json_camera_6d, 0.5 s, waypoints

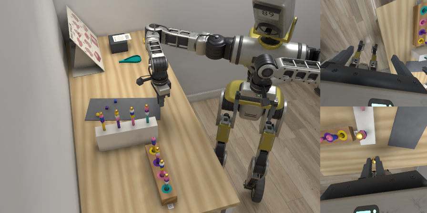R 2 -17 1336, 3 72 69, -36 -64 68, 12. L 333 25 1082, 2 72 69, -96 -18 21, 110. Base. Camera 1113, -2 -72 -69
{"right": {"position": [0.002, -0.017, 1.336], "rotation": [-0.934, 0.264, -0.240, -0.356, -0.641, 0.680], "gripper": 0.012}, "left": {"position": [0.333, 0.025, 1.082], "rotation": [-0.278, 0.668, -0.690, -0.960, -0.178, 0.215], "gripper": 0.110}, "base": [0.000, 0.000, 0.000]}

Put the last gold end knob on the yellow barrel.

{"right": {"position": [0.000, 0.068, 1.247], "rotation": [-0.526, 0.599, -0.604, -0.850, -0.346, 0.397], "gripper": 0.008}, "left": {"position": [0.333, 0.025, 1.082], "rotation": [-0.278, 0.669, -0.690, -0.960, -0.178, 0.214], "gripper": 0.110}, "base": [0.000, 0.000, 0.000]}
